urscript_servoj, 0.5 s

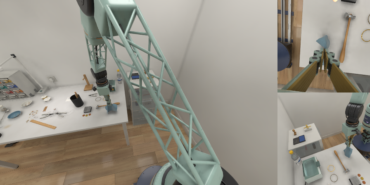R joints -29 42 106 -1 31 120, 690 361 155, 0 -1 -100, 100 0 0, 2. Torso joints 143. Camera 62 194 829, 73 -14 -67, -19 -98 0
servoj([-0.5043, 0.7376, 1.8581, -0.0141, 0.5469, 2.0890])
rq_move(253)
set_torso([0.143])

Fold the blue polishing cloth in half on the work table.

servoj([-0.5106, 0.7480, 1.7614, 0.0097, 0.6333, 2.0754])
rq_move(255)
